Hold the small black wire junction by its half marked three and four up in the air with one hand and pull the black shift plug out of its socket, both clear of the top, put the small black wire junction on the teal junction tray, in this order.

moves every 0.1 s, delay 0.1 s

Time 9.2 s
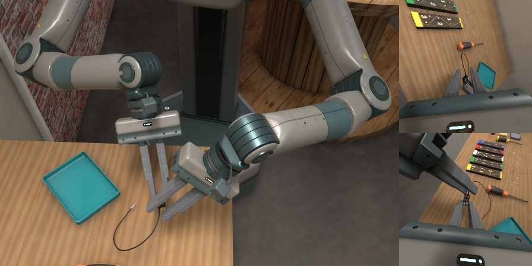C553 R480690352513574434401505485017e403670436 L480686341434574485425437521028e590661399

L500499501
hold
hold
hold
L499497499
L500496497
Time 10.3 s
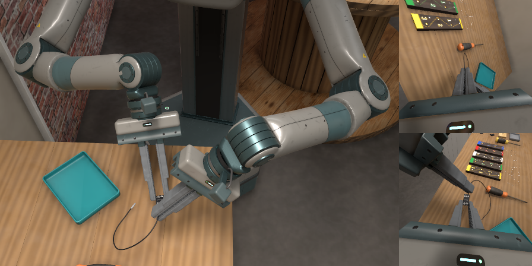C553 R480690351513573433401505486017e403670436 L480685338434574485425437521002e589660398

L501493488
L501495493
hold
hold
L500498501
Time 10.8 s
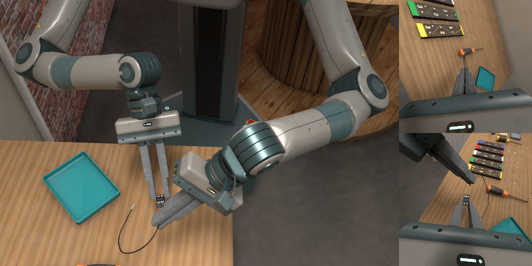C553 R480690352513574434401505486017e403670436 L481682334434574485425437521002e587658396

hold
hold
hold
R489499505502501500500 L499505503499499497500
R478498510504501501500 L498511505499498494500
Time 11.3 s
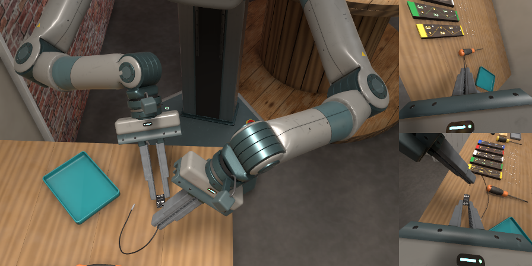C553 R480690352513574434401505486017e403670436 L481682334434574485425437521002e587658396

R461498516508502502500 L496518507498497490500
R450499521513503502500 L496521508497496486500
R441501524517504503500 L496523509496495483500
R439503526520504504500 L497523509496495481500
R438506526521504504500 L497523507496495481500
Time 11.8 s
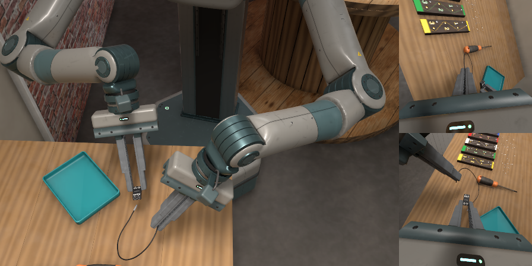C553 R465690358510582443401504489017e394667440 L480689336446582480416450519002e584657395

R439510526521504504500 L498521506496495482500
R442515525519504504500 L498520506496495483500
R448520523516504504500 L499519506497495484500
R457524519512503503500 L499518505497495486500
R467527515508502502500 L499518505498496488500
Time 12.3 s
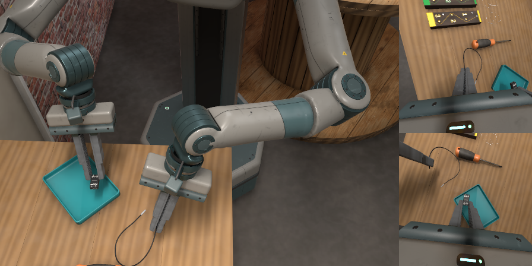C553 R440695368502595467400501496017e382662445 L479699338470591472405474515002e574654393

R477527511 L500518504498497490500
R486526507 L500517503498498493500
R493521504 L500515502
R497516502 L500512502
R499510502 L500507502500500499500
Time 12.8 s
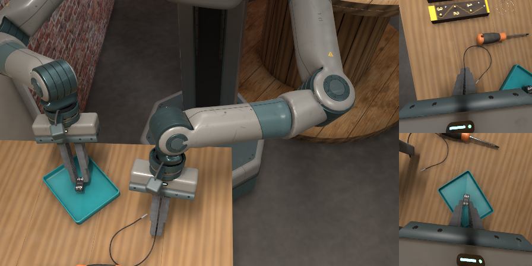C553 R430706372501597474400500497017e378665451 L478707339484594468401487511002e567654392

R500504501
hold
hold
hold
hold
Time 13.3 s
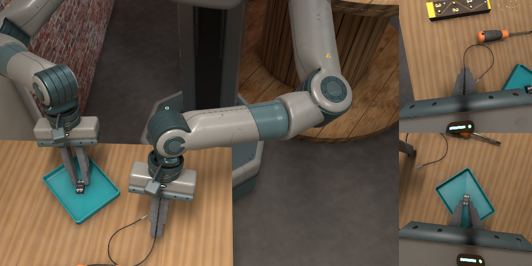C553 R430709373500597474400500498017e377666452 L478709340485594469401488511002e567655393

L501499500
R502499500 L502499500
L503499500
R502498500
hold
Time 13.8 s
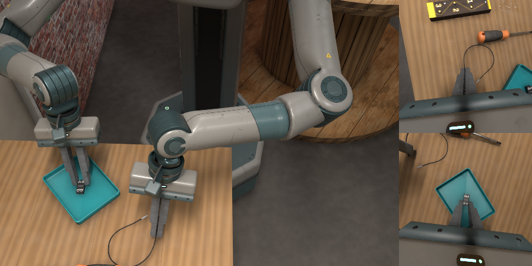C553 R430709372500597474400500498017e378666452 L478709339485594469401488511002e567655393

hold
hold
R501499501500500500510 L500499501500500500516
R501499501500500500509
hold
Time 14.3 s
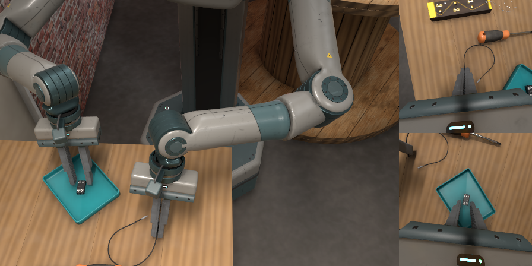C553 R431708372500597474400500498027e378666452 L478709339485594469401488511002e567655393

hold
hold
hold
hold
hold
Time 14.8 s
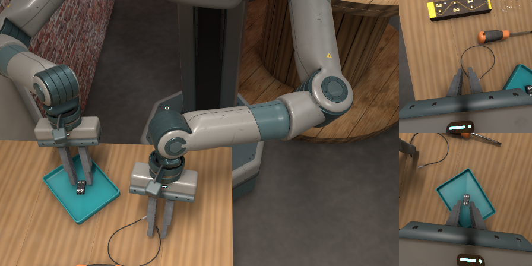C553 R431708372500597474400500498026e378666452 L478709339485594469401488511018e567655393

R500498501 L501497501
R500491502 L501490502
R500480503500500500518 L502481504500500500516
R500466505 L503467506
R501457507 L504458508
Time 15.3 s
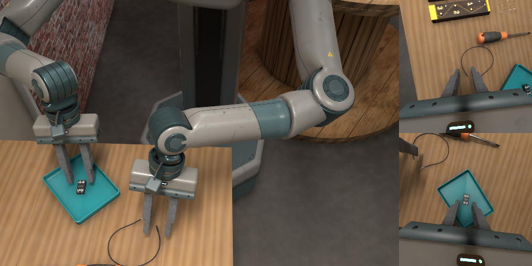C553 R430705373500597474400500498045e378665452 L479705340485594469401488511034e567654392

R501457507e493469491 L504457509
R501463506e492467492 L504464508500500500500
R500476504e493473495 L503477506
L502488503
hold
